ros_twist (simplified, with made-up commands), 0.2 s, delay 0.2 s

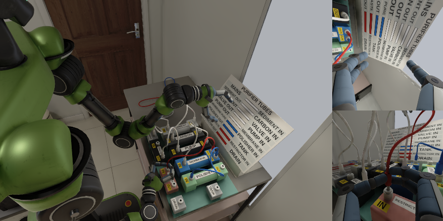R 398 -36 947, 88 47 13, 46 -88 8, 4, tips 0 -9 125, 12 11 131, -12 12 132. L 648 -18 1199, 69 -25 -68, 72 13 69, 86, tips 0 52 146, 12 -51 147, -12 -51 147. Base. Camera 199 -462 1757, 28 66 -70, 92 -39 1

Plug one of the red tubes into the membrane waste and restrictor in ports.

right_twist: {linear: {x: -0.001, y: 0.000, z: -0.006}, angular: {x: 0.00, y: 0.00, z: 0.00}}
right_gripper: {position: 0.000}
right_thumb: {thumb_x: 0.000, thumb_y: 0.000, thumb_z: 0.000}
right_index: {index_x: 0.000, index_y: 0.000, index_z: 0.000}
right_middle: {middle_x: 0.000, middle_y: 0.000, middle_z: 0.000}
left_twist: {linear: {x: 0.000, y: 0.000, z: 0.000}, angular: {x: 0.00, y: 0.00, z: 0.00}}
left_gripper: {position: 0.086}
left_thumb: {thumb_x: 0.000, thumb_y: 0.000, thumb_z: 0.000}
left_index: {index_x: 0.000, index_y: 0.000, index_z: 0.000}
left_middle: {middle_x: 0.000, middle_y: 0.000, middle_z: 0.000}
cmd_vel: {linear: {x: 0.000, y: 0.000}, angular: {z: 0.00}}
